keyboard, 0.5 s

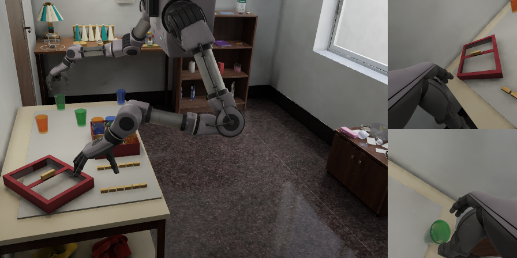R -688 725 1853, 0 100 0, -98 0 -18, 70, tips 15 4 124, 24 89 125, 5 89 125, -11 40 66, -27 38 59. L -273 669 995, 0 100 0, 100 0 3, 96, tips 15 12 123, 26 -105 124, 5 -106 125, -16 -106 122, -40 -102 103. Base. Camera 862, 3 45 89, 100 -6 0

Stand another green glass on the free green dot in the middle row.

R> a1 f45 s3 x19 thumb 0 7 0 index -1 -8 0 middle 0 -8 0
